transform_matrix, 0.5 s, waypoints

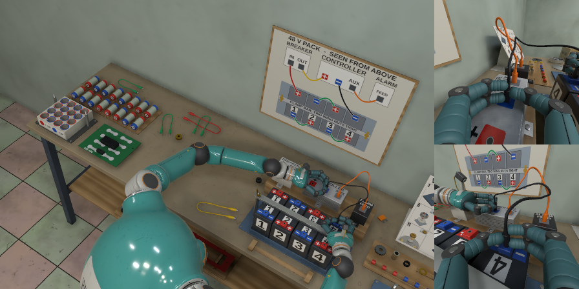R 692 -113 153, 58 79 -20, 81 -58 3, 3, tips 0 -12 127, 12 8 130, -12 10 130. L 752 28 144, 73 -66 -17, -67 -74 -4, 3, tips 0 12 129, 12 -6 130, -12 -9 132. Base. Camera -237 -764 1603, 35 59 -73, 89 -46 5
right matrix: 0.089 0.812 0.577 0.692 0.182 -0.583 0.792 -0.113 0.979 0.035 -0.200 0.153; gripper: 0.003; thumb: 0.000 -0.012 0.127; index: 0.012 0.008 0.130; middle: -0.012 0.010 0.130
left matrix: 0.104 -0.674 0.732 0.752 -0.142 -0.738 -0.659 0.028 0.984 -0.035 -0.172 0.144; gripper: 0.003; thumb: 0.000 0.012 0.129; index: 0.012 -0.006 0.130; middle: -0.012 -0.009 0.132
base: 0.000 0.000 0.000

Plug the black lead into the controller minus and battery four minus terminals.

right matrix: 0.095 0.813 0.574 0.692 0.171 -0.581 0.795 -0.113 0.981 0.022 -0.195 0.152; gripper: 0.000; thumb: 0.000 0.008 0.113; index: 0.012 -0.011 0.118; middle: -0.012 -0.008 0.118
left matrix: 0.117 -0.673 0.730 0.754 -0.150 -0.739 -0.657 0.027 0.982 -0.033 -0.188 0.143; gripper: 0.000; thumb: 0.000 -0.010 0.113; index: 0.012 0.011 0.118; middle: -0.012 0.013 0.117
